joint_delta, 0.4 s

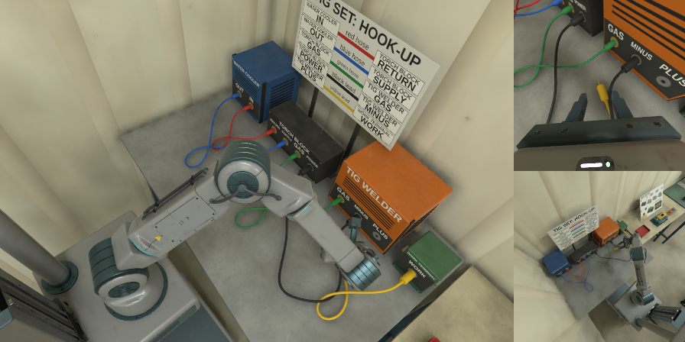R joints 18 45 -35 98 -110 -73 -135, 550 -255 949, 43 49 -76, 75 -67 -1, 46. Torso joints 529. Base. Camera 80 -389 1852, 41 41 -81, 75 -66 5

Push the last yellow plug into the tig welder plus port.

R496502507517501507476500 B500500500
